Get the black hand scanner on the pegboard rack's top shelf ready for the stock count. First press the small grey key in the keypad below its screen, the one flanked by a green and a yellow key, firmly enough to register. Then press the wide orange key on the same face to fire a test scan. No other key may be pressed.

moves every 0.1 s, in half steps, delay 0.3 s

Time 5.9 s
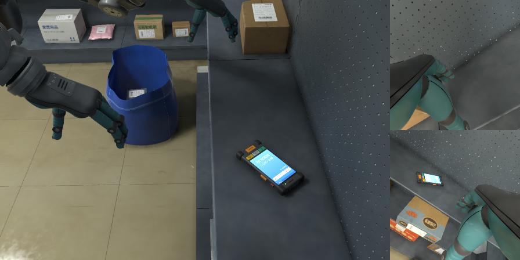C544 R449614369500600500600500501096t515488623i521606624m504606625r487607622e338570340 L506634479500600500400500500096t515512623i521394624m504394625r487393622e431632540

hold
Rt507504501i500503499m500501500
Rt537527501i501509496m500509499r500504499
Rt558557487i503525486m500522495r499513495
Rt550582467i505530479m500539482r497528485
Rt510587453i505528478m500535479r496531480
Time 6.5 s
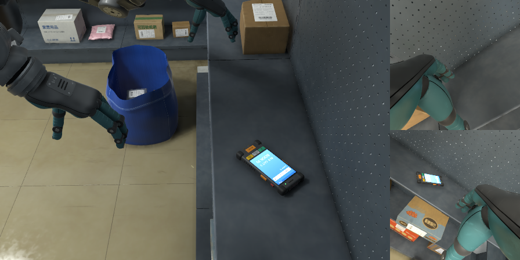C544 R449614369500600500600500501096t516489623i521606624m504606625r487607622e338570340 L506634479500600500400500500096t515512623i521394624m504394625r487393622e431632540

Rt485561464i503516485r496521484
Rt480532481i501505495
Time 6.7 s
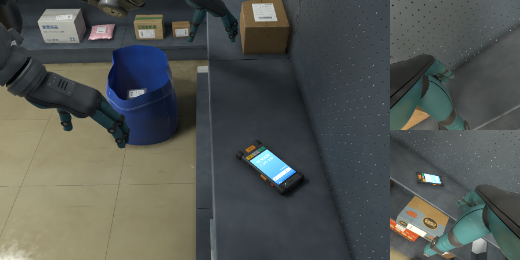C544 R449614369501600500600499501089t552512624i522615620m504617624r487612620e338570340 L506634479500600500400500500096t515512623i521394624m504394625r487393622e431632540

Ri498497503m501500500r499502498
Rt495494506i493473521m500479515r500489509
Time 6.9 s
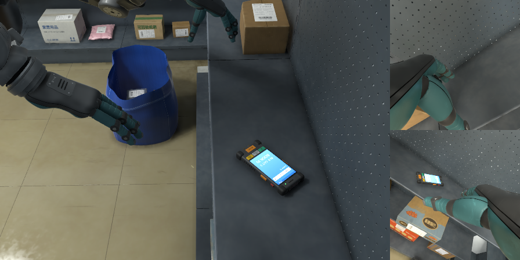C544 R449614369501600500600499501065t579555603i525631610m504638615r486628612e338570340 L506634479500600500400500500096t515512623i521394624m504394625r487393622e431632540

Rt492478512i491441528m500425517r503447521
Rt483464511i493421519m501399482r506409498
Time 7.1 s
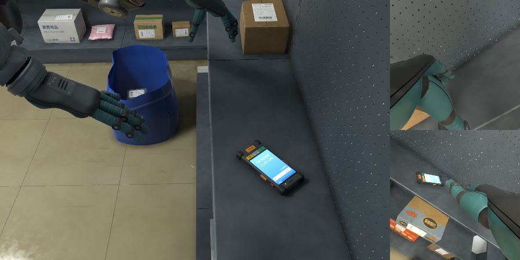C544 R449614369501600500600499501033t563599577i527642599m504651604r483642601e338570340 L506634479500600500400500500096t515512623i521394624m504394625r487393622e431632540

Rt471456500i497438506m502421455r507415458
Rt473464496m502467455r504453450
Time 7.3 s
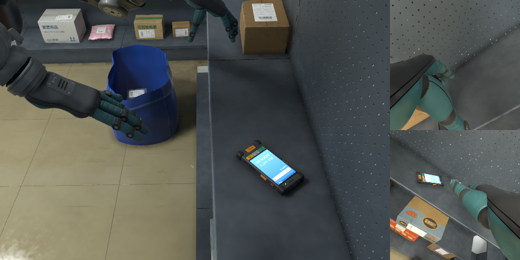C544 R449614369501600500600499501025t558600578i524634607m504646608r483640603e338570340 L506634479500600500400500500096t515512623i521394624m504394625r487393622e431632540

Rt481477493
Rt490489497i500498499r500499491
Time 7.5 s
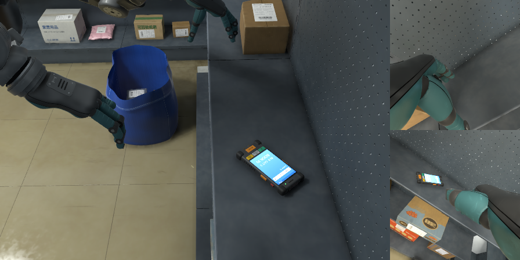C544 R449614369501600500600499501000t550582588i517586629m504576620r486587620e338570340 L506634480500600500400500500096t515512623i521394624m504394625r487393622e431632540

Rt497498497i500497499r500500495
R515504507t498499498i500495498r500500496
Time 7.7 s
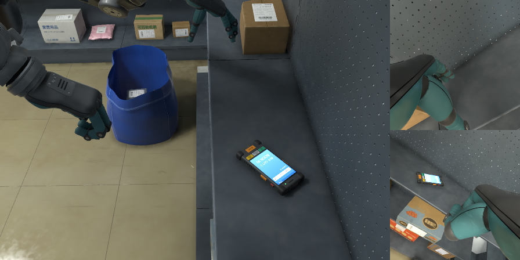C544 R449614369501600500600499501000t531555586i517556627m506544580r490541578e338570340 L506634479500600500400500500096t515512623i521394624m504394625r487393622e431632540

R536512518i500498499
R558522529
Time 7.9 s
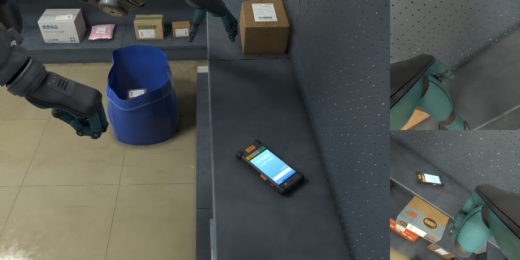C544 R449614369501600500600499501000t523546582i517553626m506544575r490540570e338570340 L506634479500600500400500500096t515512623i521394624m504394625r487393622e431632540

R572526538
R574528539i500502501
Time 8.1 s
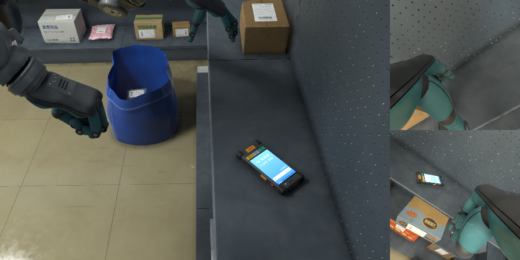C544 R450614369501600500600499501000t522545582i517549625m506543575r490540567e339570339 L506634479500600500400500500096t515512623i521394624m504394625r487393622e431632540

R565526532500500500500
R555522526
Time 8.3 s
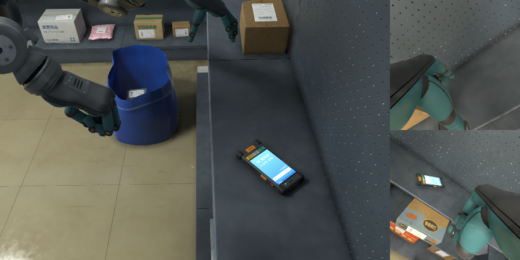C544 R454615371500600500600500501000t521544581i517546624m506543575r490540566e347574336 L506634479500600500400500500096t515512623i521394624m504394625r487393622e431632540

R554522528e594614522
R566528536e595582533
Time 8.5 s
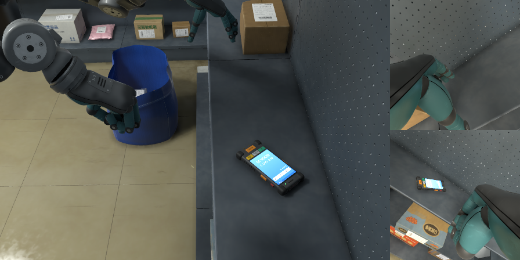C544 R463619376500600500600500501000t521544581i518546624m506543575r490540566e360586333 L506634479500600500400500500096t515512623i521394624m504394625r487393622e431631540

R581534541
R586538547
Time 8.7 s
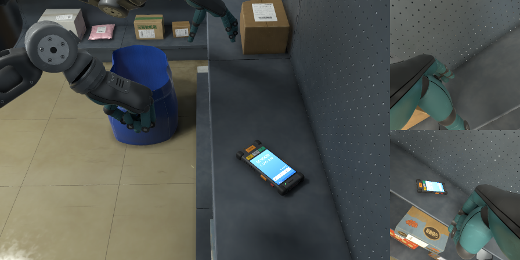C544 R469621379500600500600500501000t521544580i518548625m506543575r490540566e371602334 L506634479500600500400500500096t515512623i521394624m504394625r487393622e431632540

R586540547
R586544545
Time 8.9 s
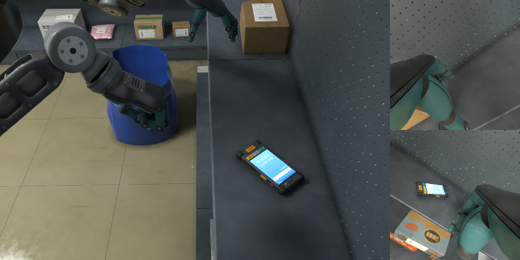C544 R476624383500600500600500500000t521544580i518548625m506543575r490540566e380611337 L506634479500600500400500500096t515512623i521394624m504394625r487393622e431631540

R587546543
R585548542
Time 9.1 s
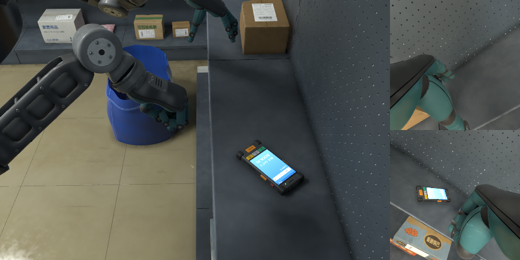C544 R485628388500600500600500501000t521544580i518548625m506543575r490540566e391618343 L506634480500600500400500500096t515512623i521394624m504394625r487393622e431632540

R582552539
R580556539
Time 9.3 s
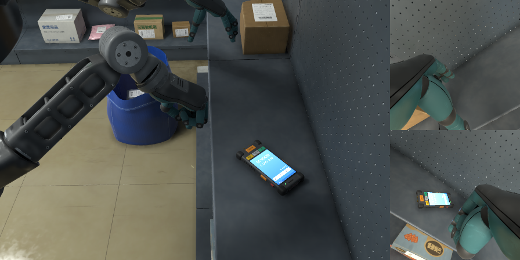C544 R494633393500600500600500501000t521544580i518548625m506543575r490540566e399622349 L506634479500600500400500500096t515512623i521394624m504394625r487393622e431632540

R578560538e549520562
R574566537
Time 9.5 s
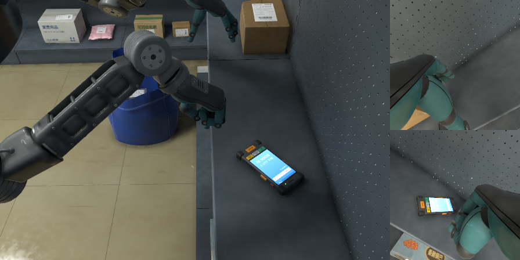C544 R503638397500600500600500501000t521544580i518548625m506543575r490540566e406624355 L506634480500600500400500500096t515512623i521394624m504394625r487393622e431632540

R569572533
R557568525e531500540
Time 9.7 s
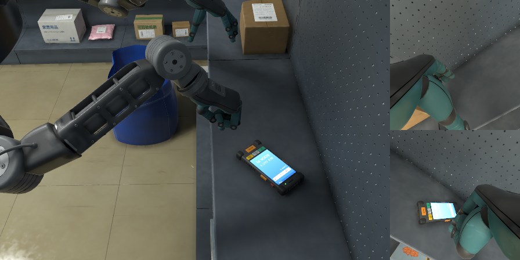C544 R512643402500600500600500501000t521544580i518548625m506543575r490540566e412626361 L506634479500600500400500500096t515512623i521394624m504394625r487393622e431632540

R544558519e522494528
R530546510
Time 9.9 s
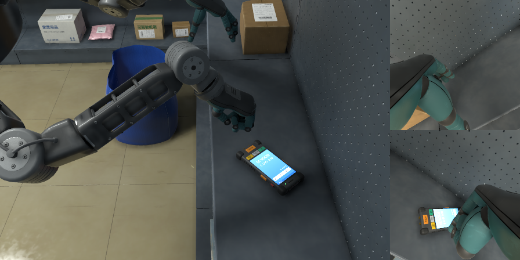C544 R520650406500600500600500501000t521544580i518548625m506543575r490540566e417628368 L506634480500600500400500500096t515512623i521394624m504394625r487393622e431631540

R519536506
R510522503
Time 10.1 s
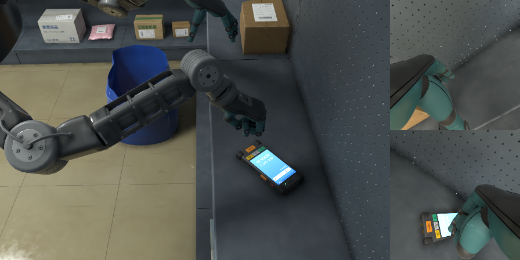C544 R526657410499600500600501501000t521544580i518548625m506543575r490540566e421628373 L506634480500600500400500500096t515512623i521394624m504394625r487393622e431632540

hold
hold
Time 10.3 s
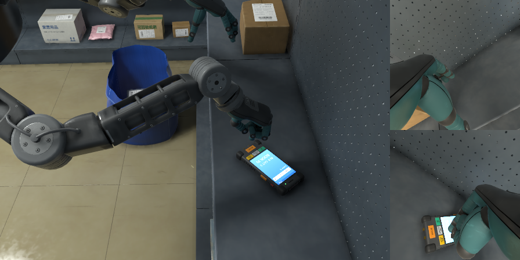C544 R530662411500600500600500501000t521544580i518548625m506543575r490540566e422628376 L506634479500600500400500500096t515512623i521394624m504394625r487393622e431631540

hold
hold
